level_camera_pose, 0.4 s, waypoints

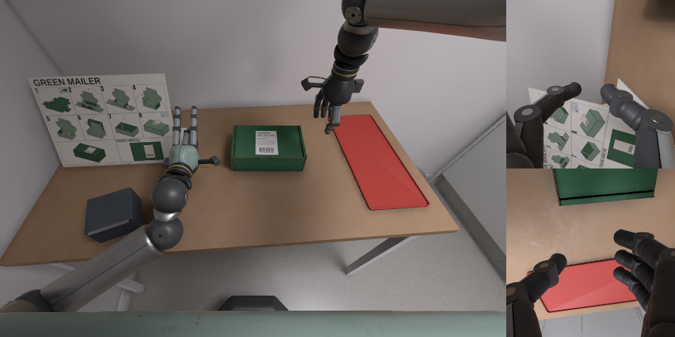R 220 412 501, 0 100 4, 1 -4 100, 52, tips 0 -35 145, 23 32 146, 0 34 146, -23 33 146. L -183 455 465, 0 21 98, 0 98 -21, 20, tips 0 20 145, 23 -102 129, 0 -18 146, -23 -101 131. Base. Head 0 52. Camera 1407, 0 79 61, 100 0 0
R555603375500600504501496600052t500500500i500500500m500500500r500500500 L454614366500521598500598479020t500500500i500500500m500500500r500500500 B500500500 E500500

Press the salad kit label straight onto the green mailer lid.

R563600376501600504501496600050t500501500m500499500 Li500501501r500498498
